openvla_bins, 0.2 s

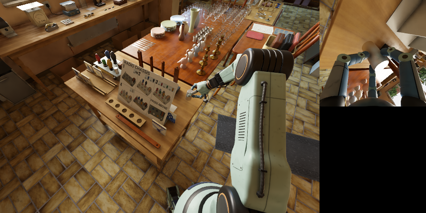R 223 -85 901, -48 28 83, -74 -64 -21, 35, tips 0 -18 145, 26 14 146, -26 14 146. Base. Camera 769, 0 -59 -81

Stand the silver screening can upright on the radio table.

128 131 132 126 128 128 36 128 128 128 128 128 128 128 128 128 128 128 128
